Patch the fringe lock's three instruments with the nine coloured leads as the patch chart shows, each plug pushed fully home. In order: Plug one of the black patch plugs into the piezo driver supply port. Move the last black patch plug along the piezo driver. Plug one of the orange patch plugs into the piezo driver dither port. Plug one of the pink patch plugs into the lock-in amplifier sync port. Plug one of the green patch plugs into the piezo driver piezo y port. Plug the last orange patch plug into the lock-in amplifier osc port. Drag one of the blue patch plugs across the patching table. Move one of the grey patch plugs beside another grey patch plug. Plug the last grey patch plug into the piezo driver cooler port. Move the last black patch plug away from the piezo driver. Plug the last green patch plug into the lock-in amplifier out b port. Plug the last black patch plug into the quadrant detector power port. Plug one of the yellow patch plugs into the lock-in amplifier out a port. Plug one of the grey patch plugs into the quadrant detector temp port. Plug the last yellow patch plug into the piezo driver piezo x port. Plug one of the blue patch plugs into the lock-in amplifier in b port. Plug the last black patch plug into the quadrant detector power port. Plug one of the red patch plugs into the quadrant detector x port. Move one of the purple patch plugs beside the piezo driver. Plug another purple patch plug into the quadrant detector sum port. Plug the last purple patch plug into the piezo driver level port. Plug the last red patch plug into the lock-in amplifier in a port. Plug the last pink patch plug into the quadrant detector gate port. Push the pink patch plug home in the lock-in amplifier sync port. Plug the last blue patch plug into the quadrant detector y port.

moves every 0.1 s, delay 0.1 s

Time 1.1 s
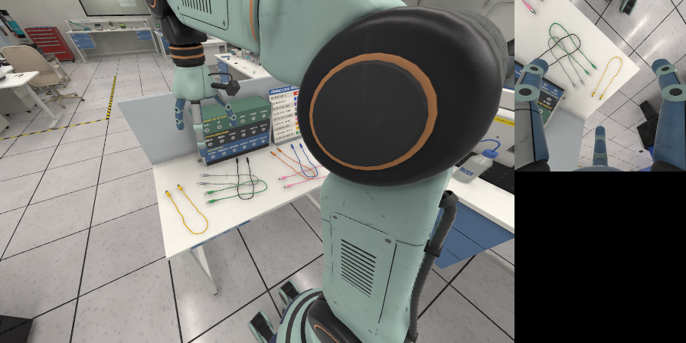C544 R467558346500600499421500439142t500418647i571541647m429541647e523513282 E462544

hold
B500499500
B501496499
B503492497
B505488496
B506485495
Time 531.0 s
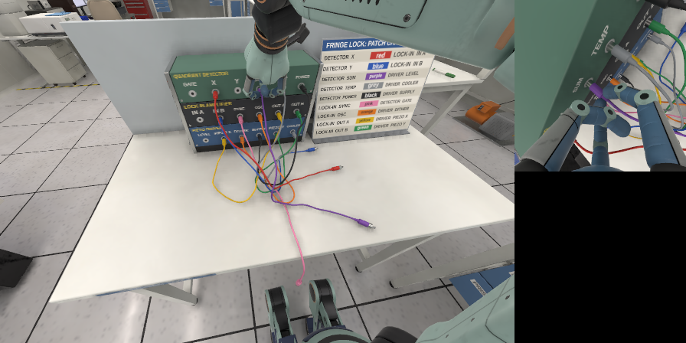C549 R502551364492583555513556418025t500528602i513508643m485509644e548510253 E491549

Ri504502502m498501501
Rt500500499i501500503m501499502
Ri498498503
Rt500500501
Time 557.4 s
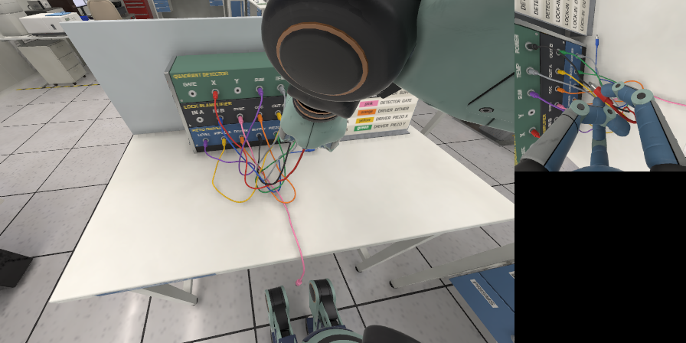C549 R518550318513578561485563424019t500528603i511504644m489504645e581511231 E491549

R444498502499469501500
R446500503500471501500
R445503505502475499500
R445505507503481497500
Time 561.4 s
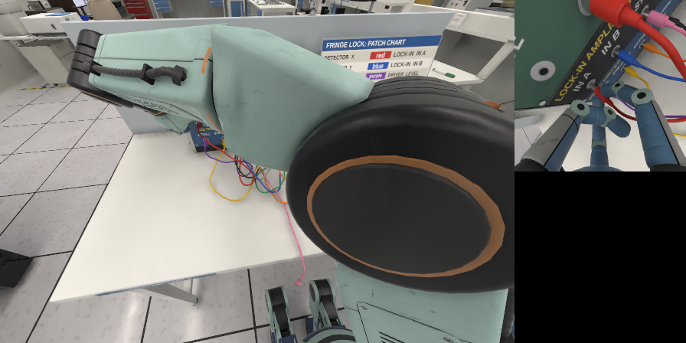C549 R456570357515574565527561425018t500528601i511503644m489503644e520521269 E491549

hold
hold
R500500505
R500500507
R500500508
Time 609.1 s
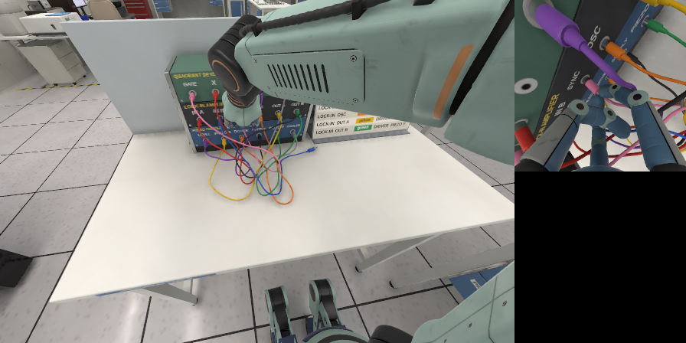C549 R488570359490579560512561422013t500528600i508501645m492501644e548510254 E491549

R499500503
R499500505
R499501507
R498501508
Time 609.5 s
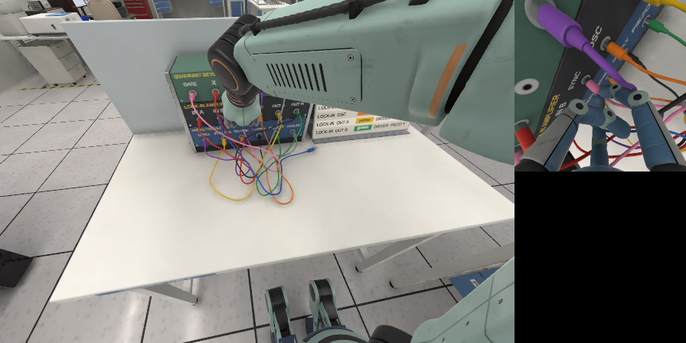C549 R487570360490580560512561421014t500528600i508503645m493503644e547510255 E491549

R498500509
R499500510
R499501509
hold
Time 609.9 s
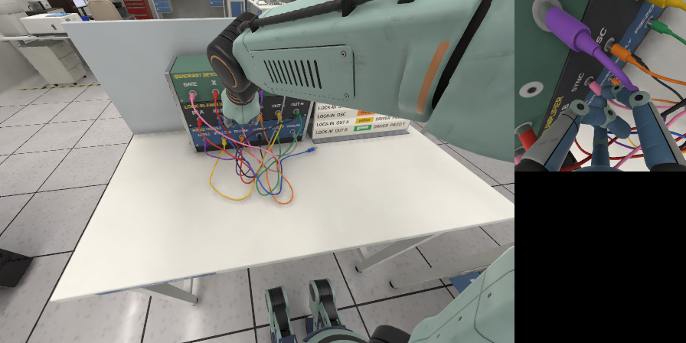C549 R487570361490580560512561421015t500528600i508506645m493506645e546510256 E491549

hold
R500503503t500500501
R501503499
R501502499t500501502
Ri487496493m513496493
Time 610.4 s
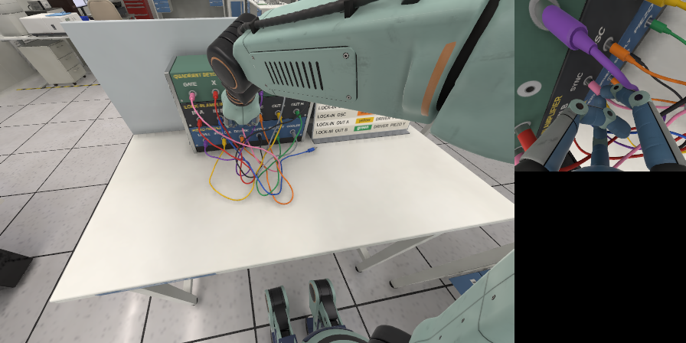C549 R487570360490579560512561421013t500528601i508502644m493502644e547510254 E491549

hold
hold
Rt500499498i504503499m496503499
Ri508504500m492504500
Ri508504499m492504499
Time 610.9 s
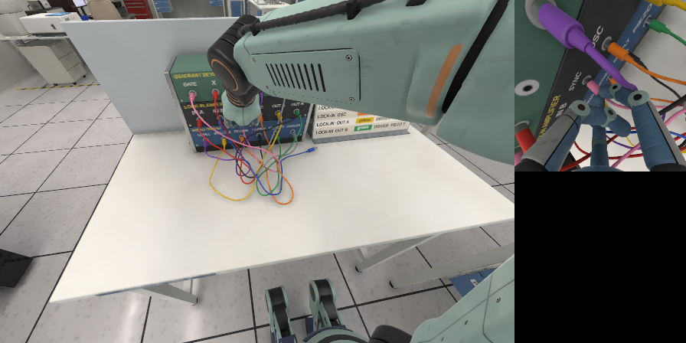C549 R487570360490579560512561422016t500528601i509503644m491503644e547510254 E491549

Ri508504499m492504499
Ri504504501m495504501
Rt500500501i501503502m499503502
Rt500501502i499502503m501501503
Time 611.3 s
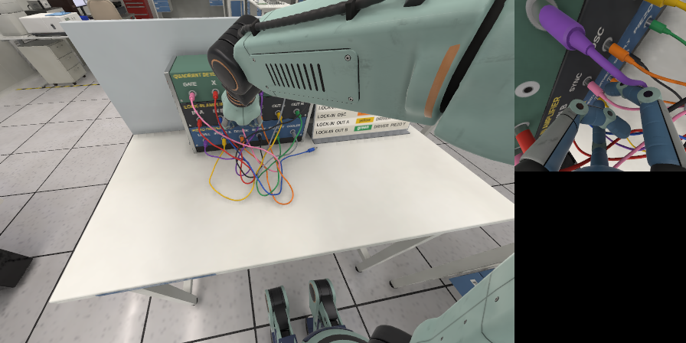C549 R487570360490579560512561422027t500528600i517508644m483508643e547510254 E491549

Rm502500502
Ri498500501
Rm501500501
hold
hold
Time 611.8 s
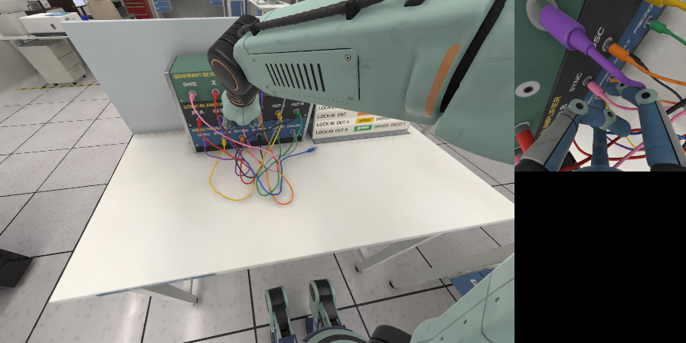C549 R487570360490579560512561422026t500529602i515508646m485508646e547510254 E491549

R498493493
R496484486
R496475482
R498469482
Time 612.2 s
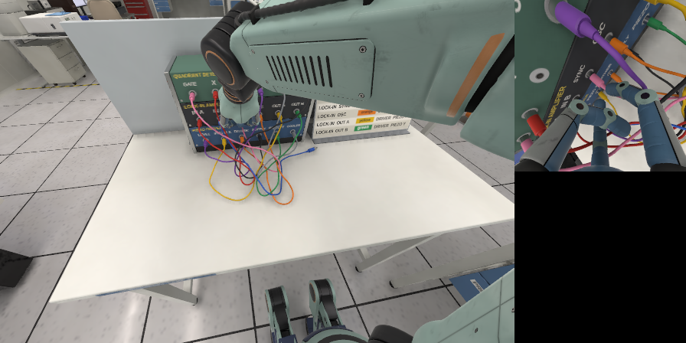C549 R486564355490579560512561422026t500529602i515509646m485508647e549509252 E491549

R501469479
R503473475
R505478471
R506482469
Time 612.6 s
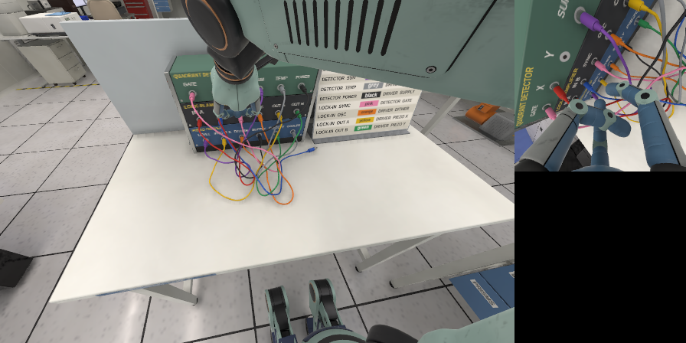C549 R487552344490579561512561422026t500529602i515509646m485508647e556508246 E491549

R506485471
R505489476
R503494487
R501498496
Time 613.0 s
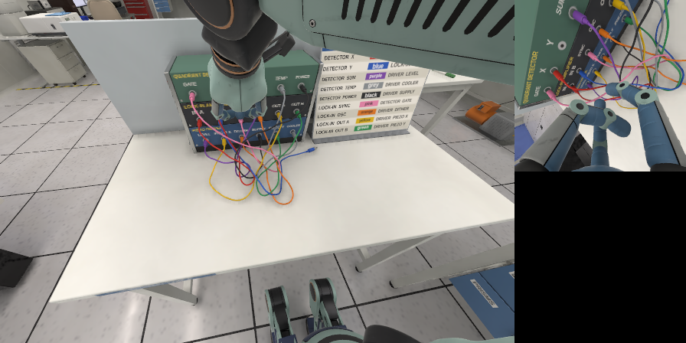C549 R489547334490579561512561422026t500529602i515509646m485508647e562508242 E491549

hold
hold
hold
B500496500
B500490500
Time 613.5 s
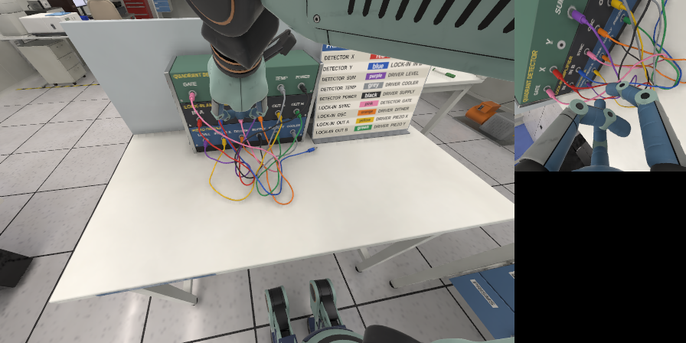C549 R489547334490579560512561422026t500529603i515509646m485508647e563508242 E491549

B500484500
R501500500 B500478500
B500472500
B500468500
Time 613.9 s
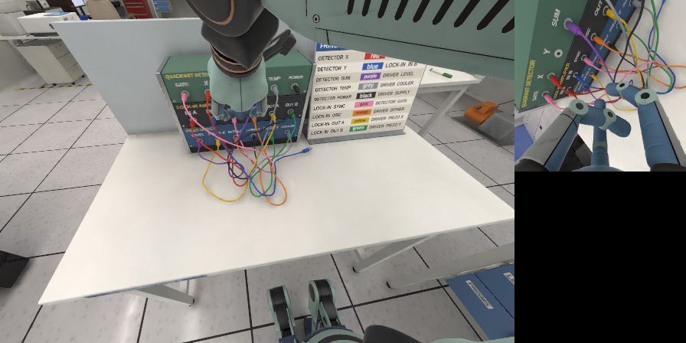C549 R489547334491579560512561422026t500529602i515509646m485508647e565508242 E491549

B500466500
B500466500
B500467500
B499469500
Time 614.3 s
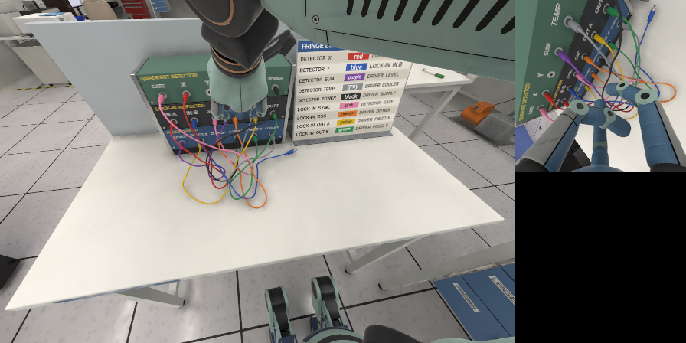C549 R489547334490579560512561422026t500529603i515509646m485508647e564508242 E491549

B499473499
B500478499
B500484500
B500490500
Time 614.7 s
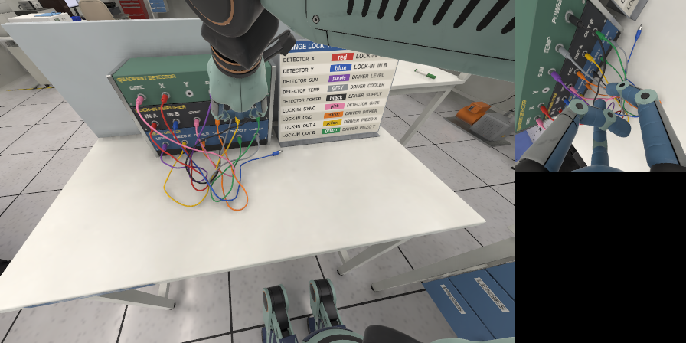C549 R489547334490579560512561422026t500529602i515509646m485508647e563508242 E491549

hold
hold
hold
hold
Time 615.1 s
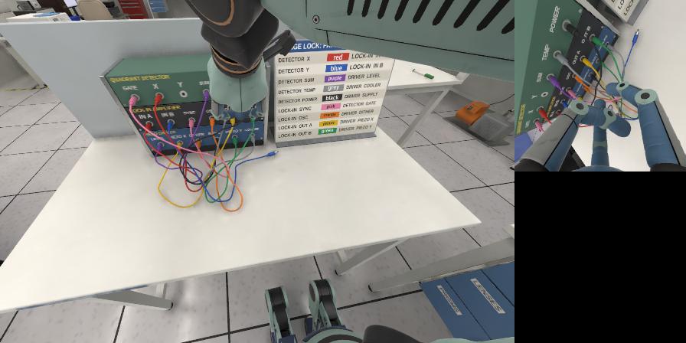C549 R489547334490579560512561422026t500529602i515509646m485508647e563508242 E491549

hold
R511503502498500499500
R524506505497500498500
R537509508495500498500
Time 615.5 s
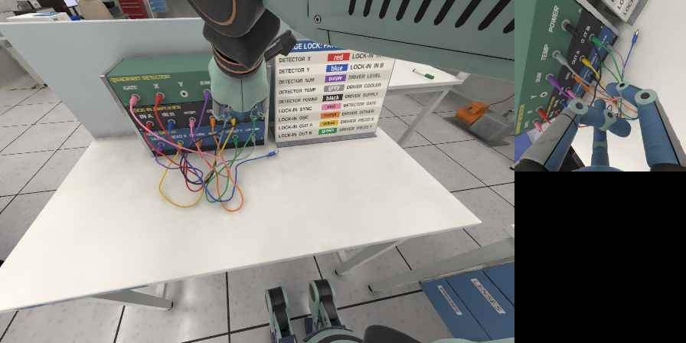C549 R492548335491580559512560421026t500529603i515509646m485508647e563508240 E491549

R545513510494501497500
R546518515494501498500
R543524521493502498500
R530531530494502499500
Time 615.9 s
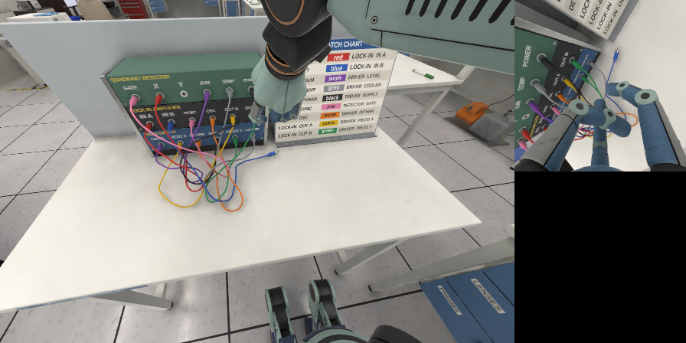C549 R513556342494586550513551415026t500529602i515509646m485508647e559507234 E491549

R514537536495502500500
R504543537496502500500
R498545533498501500500
R494546528499500500500
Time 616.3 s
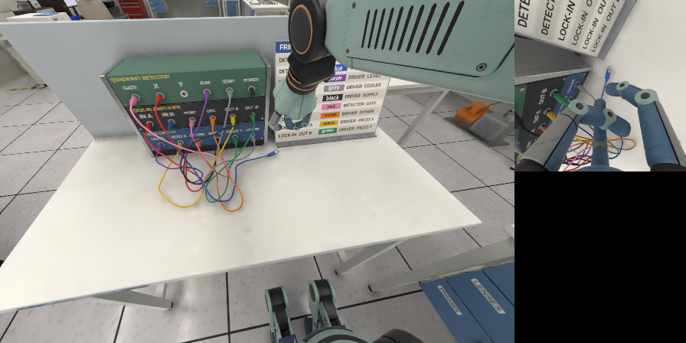C549 R517572355495589545511545411026t500529603i515509646m485508647e551508247 E491549

R491545522499498500500
R490537516
R492527510500498500500
R496514504
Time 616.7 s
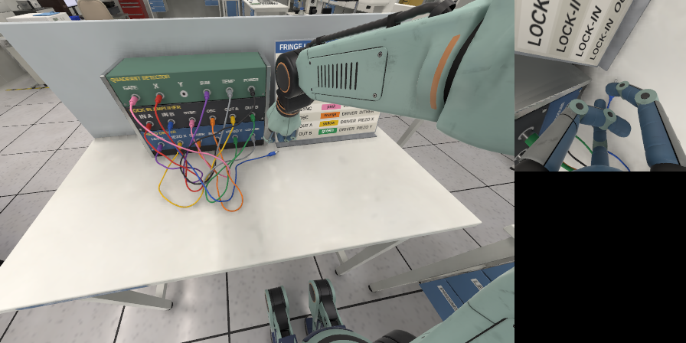C549 R514589363494590543513544411026t500529602i515509646m485508647e547511258 E491549

R499505501
hold
hold
hold
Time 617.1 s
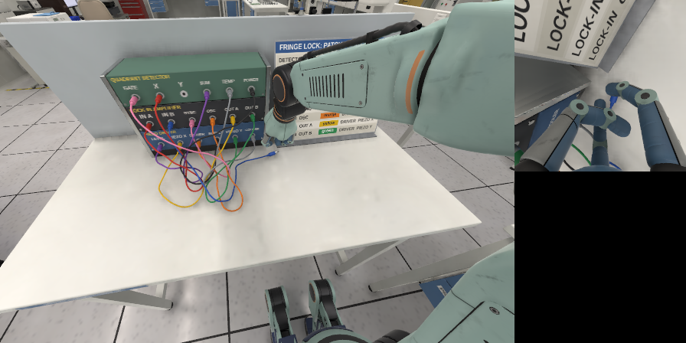C549 R513592364493590543513544411026t500529602i515509646m485508647e547511258 E491549

hold
R499499500
hold
hold
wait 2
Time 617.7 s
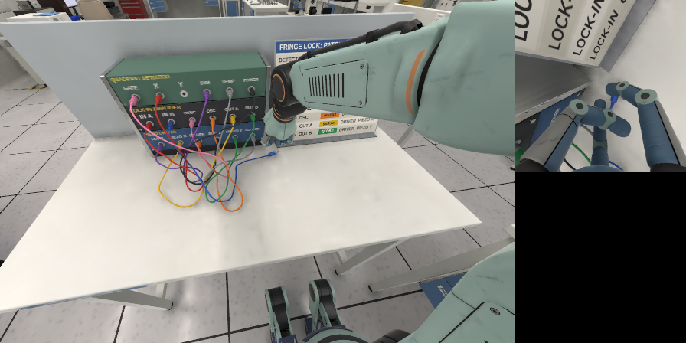C549 R513591364493590543513544411026t500529603i515509646m485508647e547511258 E491549

R497505504501499500500
R494510507502497500500
R494514506
R497515504501498500500
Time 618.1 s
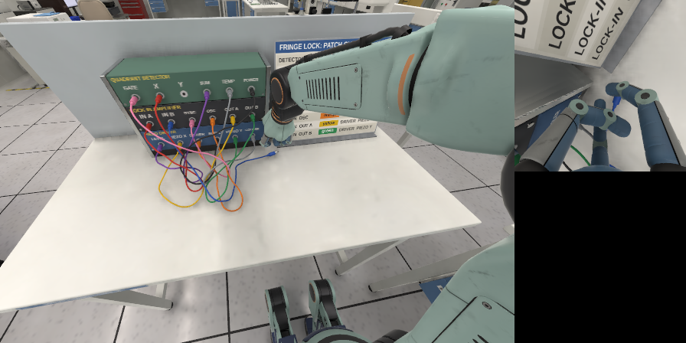C549 R511594366492589544516545412026t500529602i515509646m485508647e546512261 E491549

R498514502
R499514501
R500509500
hold
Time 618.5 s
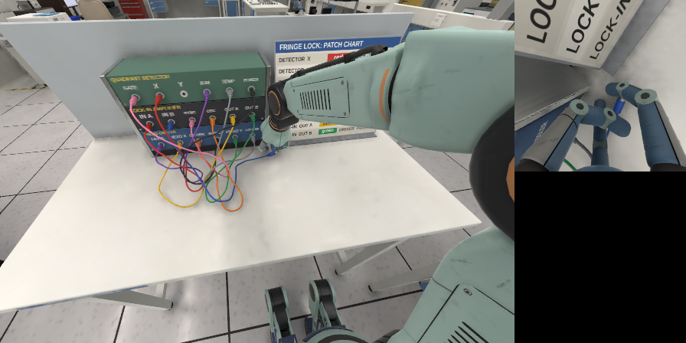C549 R511600367492589545517546413026t500529603i515509646m485508647e545513263 E491549

Rm500501500
hold
R500500498
R502500492500501500500
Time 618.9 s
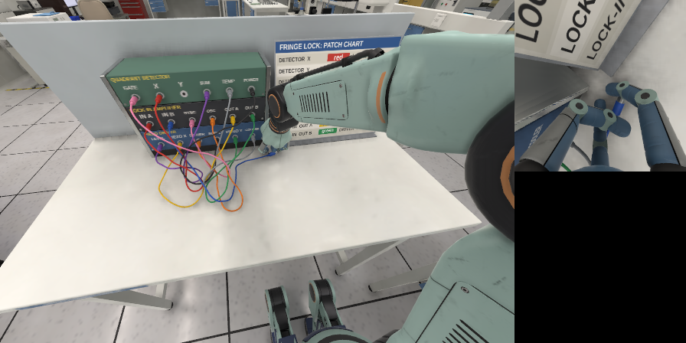C549 R511600366492589545517546413026t500529602i515509646m485508646e545513262 E491549

R503501485
R504502481500501500500
R504502481500502500500
R504501480500502500500i500501501m499502501
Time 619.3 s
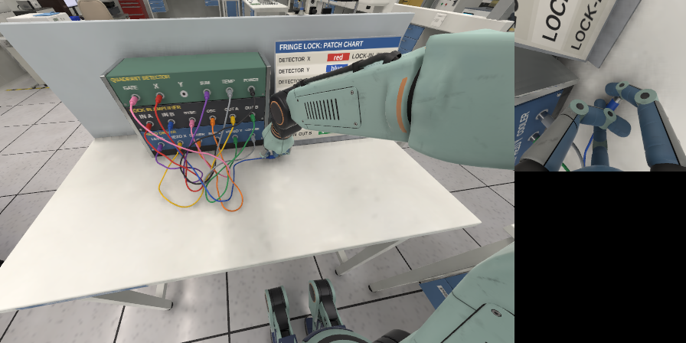C549 R512601359493589546515546413025t500529602i514508646m485507646e547510257 E491549

R503501479500502500500i501502502m499504502
R504501480499503500500i502504503m498505503
R504502480499504500500m498506503
R504502480499504500500i503506502m498507502
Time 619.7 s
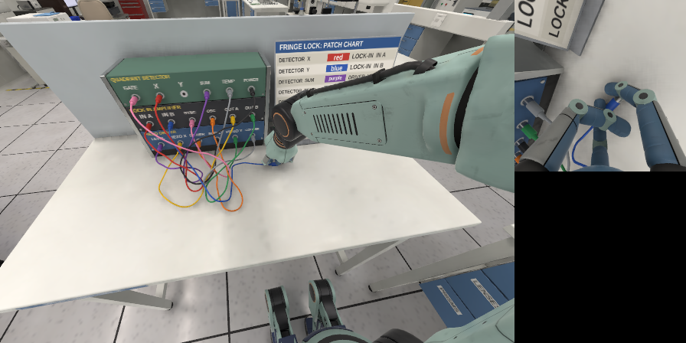C549 R514601351494588546511547412025t500529603i514507647m486507647e550509249 E491549

R504502480499504500500i503507502m497508502
R504502480499505500500
R504502479499505500500
R504502480499505500500
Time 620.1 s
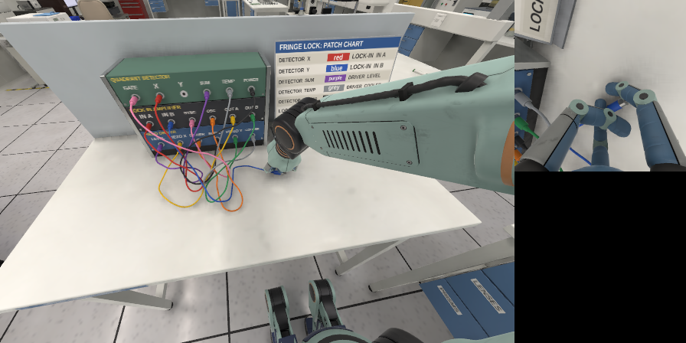C549 R516600342497589546505546412027t500529602i515509647m485509647e554507243 E491549

R503502483500505500500
R502502489
hold
hold
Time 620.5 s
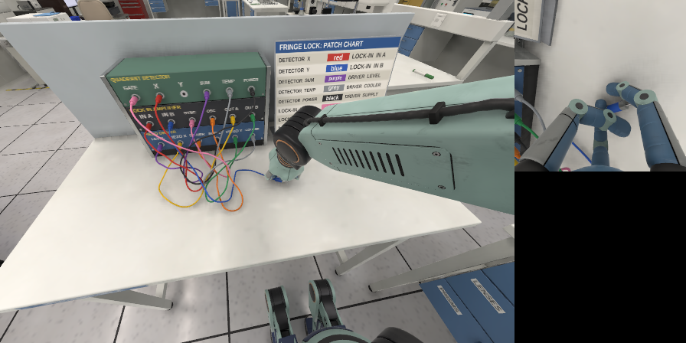C549 R517600337499588547501547412027t500529603i515510647m485510647e556507239 E491549

hold
hold
hold
hold
hold
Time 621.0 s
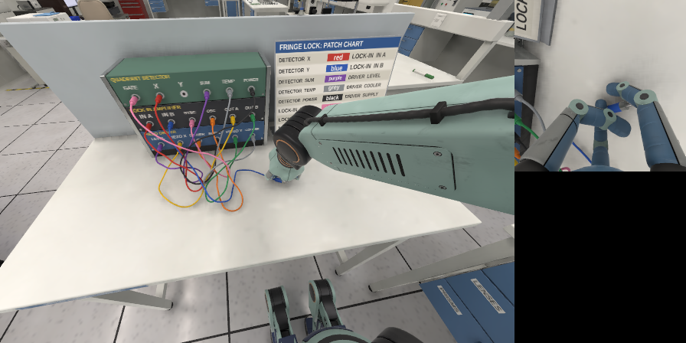C549 R517600337499588547501547412027t500529602i515510647m485510647e556507239 E491549

R499491503
R499480505499502500500
R497474502497510501500i499496498m501496498
R496476497494519502500i498495498m502494498
